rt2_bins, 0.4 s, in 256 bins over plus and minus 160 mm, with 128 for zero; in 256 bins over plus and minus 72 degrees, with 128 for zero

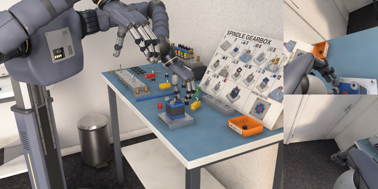R 559 -182 384, 0 0 -100, 100 0 0, 96, tips 15 -12 123, 21 106 124, 4 106 125, -13 107 122, -28 104 102. L 531 200 112, -1 0 -100, -100 9 1, 16, tips 15 -31 124, 24 -63 126, 6 -62 125, -10 -40 66, -21 -39 60. Base. Camera 939 -806 575, -47 80 -38, 87 49 -5

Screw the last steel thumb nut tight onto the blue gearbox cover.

0 128 128 128 128 128 128 0 128 128 128 128 128 128 128 128 128 128 128 128 128 128 128 128 128 127 128 128 212 211 128 128 128 128 128 128 128 128 128 128 128 128 128 128 128 128 128 128
